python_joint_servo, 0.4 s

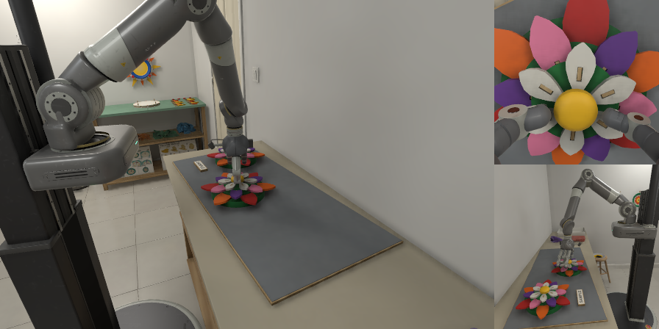R joints 2 48 35 115 -60 37 -23, 487 227 86, 1 2 -100, 15 99 3, 56, tips 0 -41 163, 30 122 159, 0 39 166, -30 121 160. Torso joints 860. Base. Camera 362 -762 563, 15 91 -39, 98 -18 -3
arm.servo_j([0.036, 0.844, 0.607, 2.007, -1.051, 0.642, -0.393])
arm.gripper.move(0.056)
arm.move_thumb(0.000, -0.041, 0.163)
arm.move_index(0.030, 0.122, 0.159)
arm.move_middle(0.000, 0.039, 0.166)
arm.move_ring(-0.030, 0.121, 0.160)
torso.move(0.860)
base.move(0.000, 0.000, 0.000)

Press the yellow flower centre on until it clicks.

arm.servo_j([0.090, 0.759, 0.674, 2.044, -0.993, 0.700, -0.461])
arm.gripper.move(0.079)
arm.move_thumb(0.000, -0.052, 0.175)
arm.move_index(0.030, 0.124, 0.158)
arm.move_middle(0.000, 0.050, 0.178)
arm.move_ring(-0.030, 0.123, 0.158)
